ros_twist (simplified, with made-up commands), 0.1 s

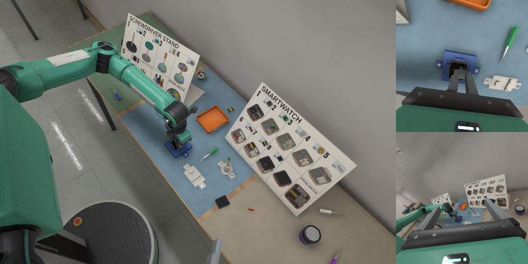R 493 -386 484, 62 76 -21, 67 -65 -37, 110. L 542 123 45, 0 0 -100, 25 -97 0, 16. Base. Camera 389 -402 1021, 21 48 -85, 92 -40 1

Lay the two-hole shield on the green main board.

right_twist: {linear: {x: 0.000, y: 0.000, z: 0.000}, angular: {x: 0.00, y: 0.00, z: 0.00}}
right_gripper: {position: 0.110}
left_twist: {linear: {x: 0.000, y: -0.002, z: -0.030}, angular: {x: 0.00, y: 0.00, z: 0.00}}
left_gripper: {position: 0.013}
cmd_vel: {linear: {x: 0.000, y: 0.000}, angular: {z: 0.00}}
